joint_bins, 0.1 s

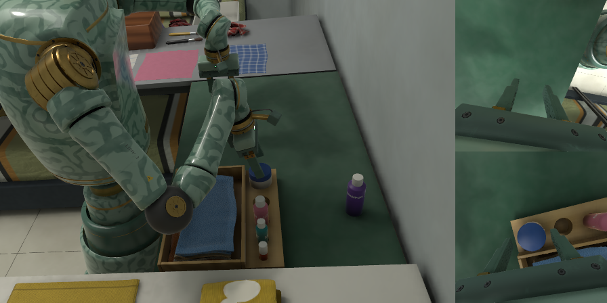R joints 40 34 -47 122 85 -135 116, 436 -177 859, 26 -4 -96, -16 -99 -1, 70. L joints 79 31 -84 121 114 -117 28, 376 90 908, 0 1 -100, -99 17 0, 45. Torso joints 309. Base. Camera 343 -954 1537, 2 78 -63, 99 -11 -10

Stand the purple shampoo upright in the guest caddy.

129 128 128 128 129 127 129 161 128 128 128 128 128 128 128 104 128 128 128 128
